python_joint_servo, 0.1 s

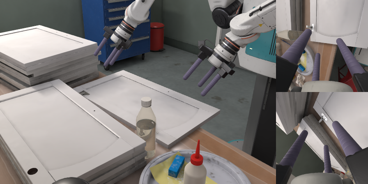R joints 160 10 -24 123 5 4 -128, 578 -492 174, 54 -26 -80, -84 -15 -52, 80. L joints 137 20 57 133 61 46 36, 467 -68 177, 45 -35 -82, -88 -33 -34, 81. Torso joints 608. Camera 1198 503 610, -56 -69 -45, -77 63 -1
right.servo_j([2.790, 0.182, -0.427, 2.154, 0.089, 0.063, -2.227])
right.gripper.move(0.080)
left.servo_j([2.392, 0.350, 0.988, 2.326, 1.069, 0.811, 0.623])
left.gripper.move(0.081)
torso.move(0.608)

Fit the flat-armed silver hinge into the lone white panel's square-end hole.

finish()
